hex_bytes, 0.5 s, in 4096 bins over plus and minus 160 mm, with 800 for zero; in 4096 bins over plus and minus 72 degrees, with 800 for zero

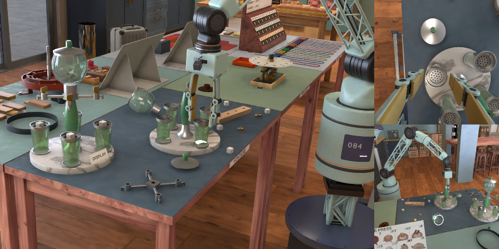R 84 610 1674, -1 100 1, -82 -1 57, 72. Camera 738, 2 36 93, 100 -5 0

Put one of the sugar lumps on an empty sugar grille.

6215A56F880A805815B00
